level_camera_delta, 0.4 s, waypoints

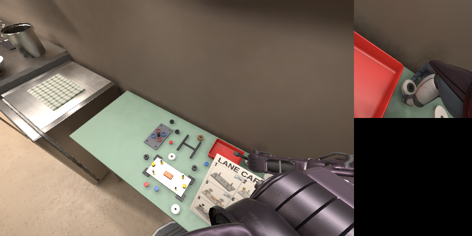R 357 745 320, 0 100 0, 68 0 73, 20, tips 13 16 105, 13 61 106, 5 36 62, -8 34 56, -18 33 50. Base. Camera 758, 0 78 62, 100 0 0

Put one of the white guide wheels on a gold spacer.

R500459500500496499483t501514497i502486496m500500496r500500497l501500498 B500500500
